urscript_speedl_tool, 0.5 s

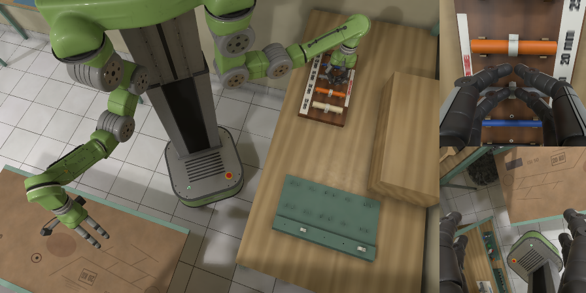R -507 957 143, 6 95 -29, -84 21 51, 126, tips 18 -74 147, 18 74 147, -18 74 147, -18 -74 147. L 416 1030 761, -5 99 -15, -94 0 33, 1, tips 18 9 146, 18 -8 146, -18 -10 146, -18 10 146. Base. Camera 1094, -6 91 41, 100 7 0

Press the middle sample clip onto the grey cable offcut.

speedl(in_tool([0.000, 0.000, 0.000, 0.00, 0.00, 0.00]), a=5) # right
rq_move(0) # right
set_thumb([0.000, 0.000, 0.000]) # right
set_index([0.000, 0.000, 0.000]) # right
set_middle([0.000, 0.000, 0.000]) # right
set_ring([0.000, 0.000, 0.000]) # right
speedl(in_tool([-0.003, -0.001, 0.013, 0.00, 0.00, 0.00]), a=5) # left
rq_move(255) # left
set_thumb([0.000, -0.009, -0.003]) # left
set_index([0.000, 0.013, -0.005]) # left
set_middle([0.000, 0.013, -0.003]) # left
set_ring([0.000, -0.012, -0.003]) # left
set_base([0.000, 0.000, 0.000])
